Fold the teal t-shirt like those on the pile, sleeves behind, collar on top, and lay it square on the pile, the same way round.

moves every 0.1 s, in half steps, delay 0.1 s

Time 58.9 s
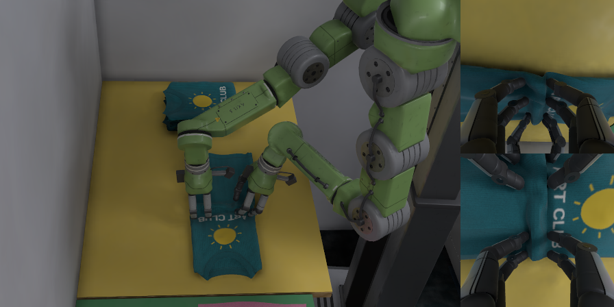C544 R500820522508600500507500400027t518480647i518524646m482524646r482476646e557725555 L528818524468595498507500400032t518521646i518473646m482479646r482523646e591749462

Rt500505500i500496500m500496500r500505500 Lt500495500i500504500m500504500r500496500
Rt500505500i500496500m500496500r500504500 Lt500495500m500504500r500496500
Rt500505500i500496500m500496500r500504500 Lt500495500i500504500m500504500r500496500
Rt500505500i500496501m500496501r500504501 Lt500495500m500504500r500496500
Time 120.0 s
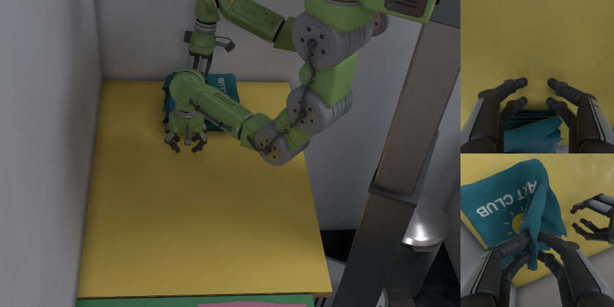C544 R494788616488598482477479405000t518487646i518503646m482503647r482486647e572737598 L488815576499598520400500493031t519524647i518477646m482476646r482524647e544745510

L500506513
L500504513
R503498501498500501500 L500500513
L501500510
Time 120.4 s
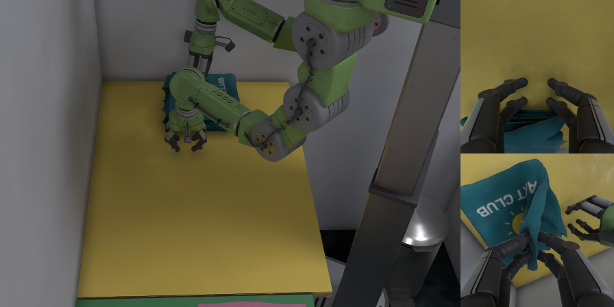C544 R494788616488598482477479405000t518487646i518503646m482503647r482486647e572737598 L488817579498598519400500493031t519524647i518477646m482476646r482524647e542745512

L500500513500500500500
L500500513
L499500511
R500500500 L501500510
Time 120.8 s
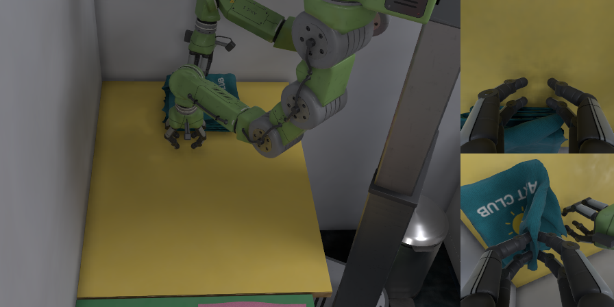C544 R494788616488597481478479405000t518487645i518503646m482503647r482486647e572737598 L487817582498598519400500493031t519524647i518477646m482476646r482524647e541744514

L501496510
R503498501 L501496508
L501494508502500499500
L503492508
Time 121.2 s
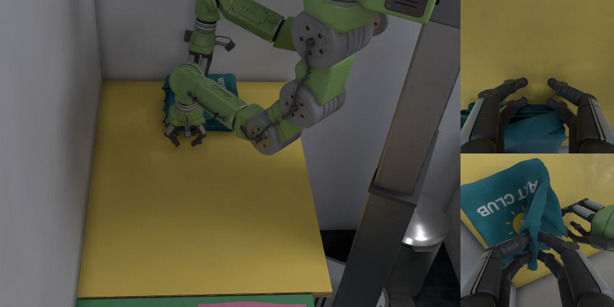C544 R494788616488597481478479405000t518487645i518503646m482503647r482486647e572737598 L487817584498598519400500493031t519524647i518477646m482476646r482524647e540743516

R502498499497500499500 L502488506
L500488506503500501500
L499488504
R502500499 L501488504502500499500
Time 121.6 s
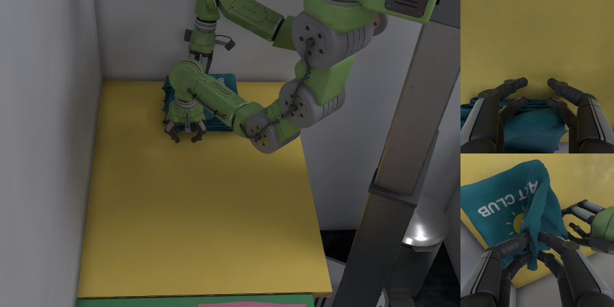C544 R494788617488597480478478405000t518487645i518503646m482503647r482486646e571737598 L487815586498598520400500493031t519524647i518477646m482476646r482524647e540743516

R503500501 L501488504
L501488504
L501486504503500501500
R502498499 L501486502
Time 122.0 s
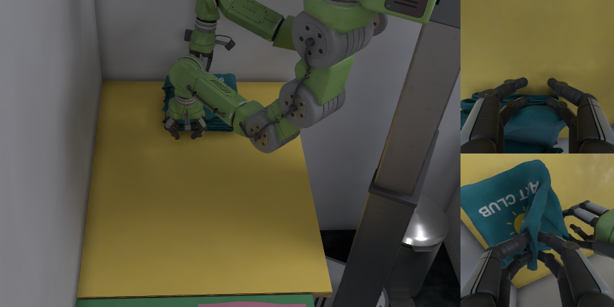C544 R494788617488597480478478405000t518487645i518503646m482503647r482486646e571737598 L487812587499598521400500493031t519524647i518477646m482476646r482524647e539743517

R502498499498500501500 L501488502502500499500
L501488504502500499500
R503498501 L499488504503500501500
L501488504504500501500
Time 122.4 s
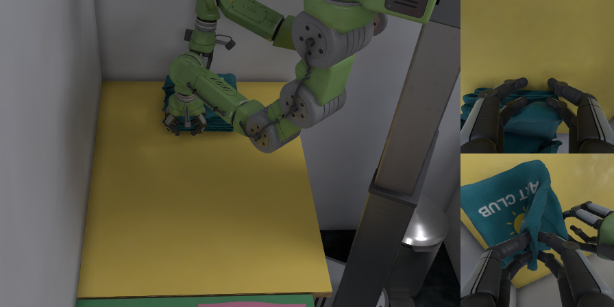C544 R494788617488597479478477405000t518487645i518503646m482503647r482486646e571737599 L487810588499597523400500493031t519524647i518477646m482476646r482524647e540743517

L502488506504500501500
R502500499 L502488506504500501500
L500488506504500501500
R503498501498502501500 L500490506504500499500
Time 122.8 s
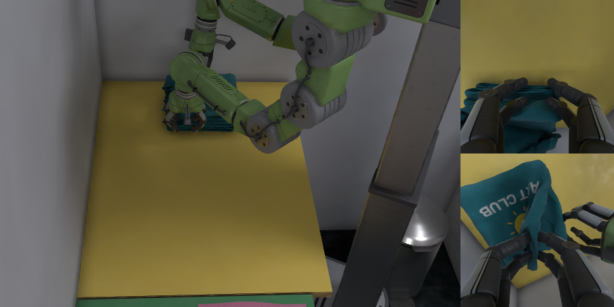C544 R494788617488597479478477405000t518487645i518503646m482503647r482486646e571737599 L487807590498597526400500493031t519524647i518477646m482476646r482524647e540743516

L500492506504500499500
R503498501 L501492508504500501500
L501492508
R503498501 L501492510503500501500
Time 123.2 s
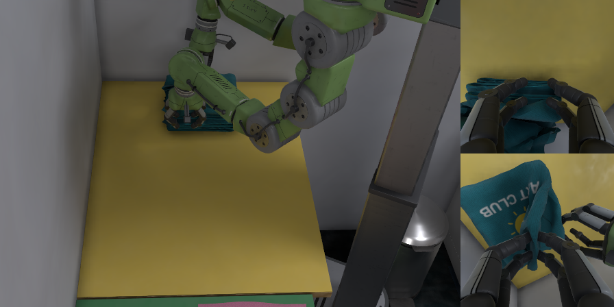C544 R494788618488597478477476406000t518487645i518503646m482503647r482486646e571737599 L487806592498596528400500493031t519524647i518477646m482476646r482524647e540743516

R503498501497500499500 L501492510
L501494510504500501500
L501496508
L501498508504500499500
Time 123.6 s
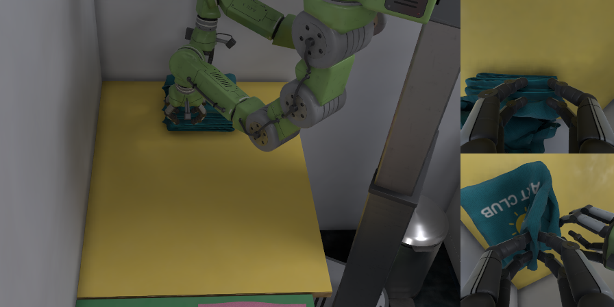C544 R494788618488597477477475406000t518487645i518503646m482503647r482486646e571737600 L487804594498595530400500493031t519524647i518477646m482476646r482524647e539742517

R502498499 L501498508
L501498508503500501500
L501498508504500501500
L501498508504500501500
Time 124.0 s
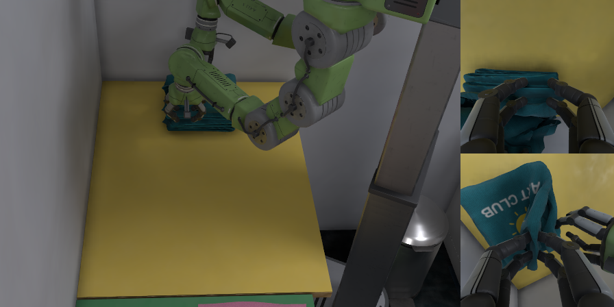C544 R494788618488597477477475406000t518487645i518503646m482503647r482486646e571737600 L487804596498595532400500493031t519524647i518477646m482476646r482524647e539742518

hold
hold
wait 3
L501496497
L501494497
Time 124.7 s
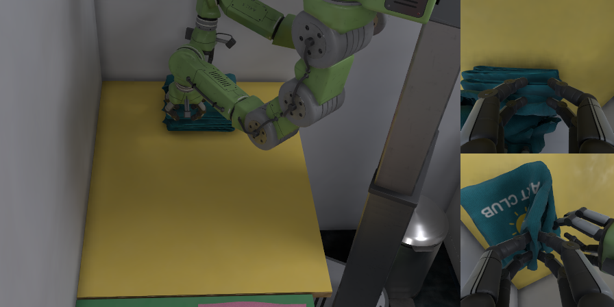C544 R494788618488597477477475406000t518487645i518503646m482503647r482486646e571737600 L486804598498594534400500493031t519524647i518477646m482476646r482524647e539742518

L501492497
L501492497498500501500
L501490496
L502490493
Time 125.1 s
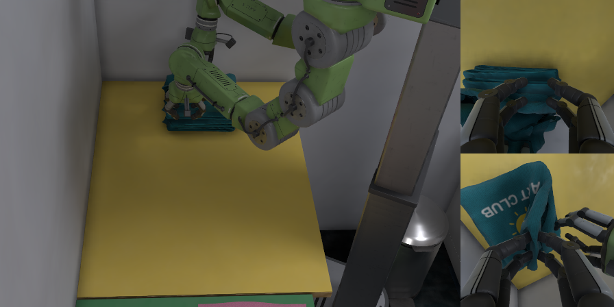C544 R494788618488597477477475406000t518487645i518503646m482503647r482486646e571737600 L486803597498594533400500493031t519524647i518477646m482476646r482524647e539742518

L502488493
R502498499 L502488493497500499500
L501486491
L503486490
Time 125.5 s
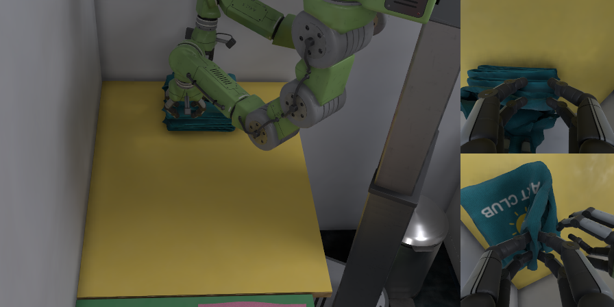C544 R494788619488597477477475406000t518487645i518503646m482503647r482486646e571737600 L486801596498595532400500493031t519524647i518477646m482476646r482524647e539742518

L503486490
L502486489498500501500
L502488487
L502488489
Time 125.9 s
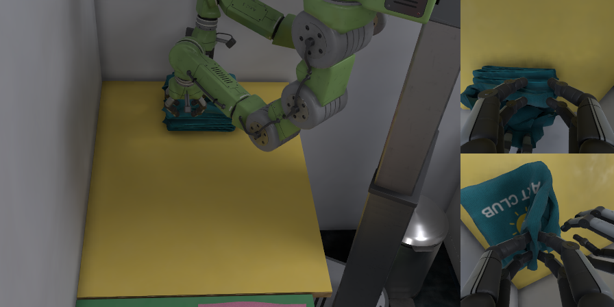C544 R494788619488597477477475406000t518487645i518503646m482503647r482486646e571737600 L487797594498595531400500493031t519524647i518477646m482476646r482524647e540742516

L501488489
L501490491
L502494493497500499500
hold
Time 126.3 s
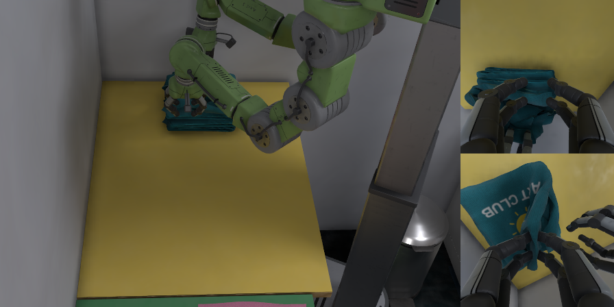C544 R494788619488597477477475406000t518487645i518503646m482503647r482486646e571737600 L487795592498595531400500493031t519524647i518477646m482476646r482524647e540742516

L502498499500500500500
hold
L501498497
R500500494500498500500 L501496491
R499500490502498499500 L504494486498500501500
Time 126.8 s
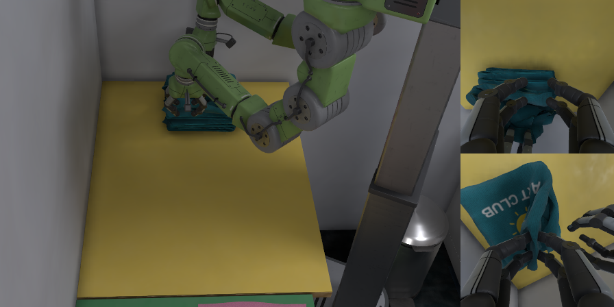C544 R494788619488597477477475406000t518487645i518503646m482503647r482486646e571737600 L487795592498595531400500493031t519524647i518477646m482476646r482524647e540742516

R499498490504498501500 L502492482
R500498487504498501500 L504490480
R499498485504496499500 L505492477497500499500
R499498485506496498500 L505490477496500499500
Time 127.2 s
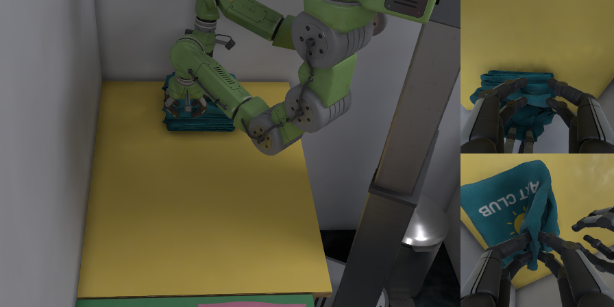C544 R494788617489597479479477405000t518487645i518503646m482503647r482486646e571737599 L487794588498595530400500493031t519524647i518477646m482476646r482524647e541742514

R497500486506496500500 L505488477
R497502486508496499500 L506490475497500499500
R499500484508496499500 L506490473496500499500
R499498484508494499500 L507490470
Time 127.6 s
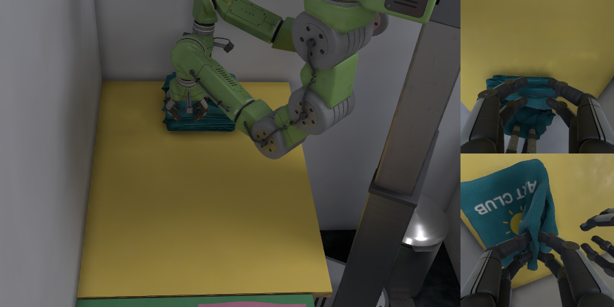C544 R493788614490598483482482403000t518487645i518503646m482503647r482486647e571737597 L488792583498596528400500493031t519524647i518477646m482476646r482524647e543743512

R496500482508494497500 L507488470496500501500
R496502482508494499500 L509490470496500499500
R497502484510494499500 L509490470496500499500
R496504482512494498500 L510490467496500499500
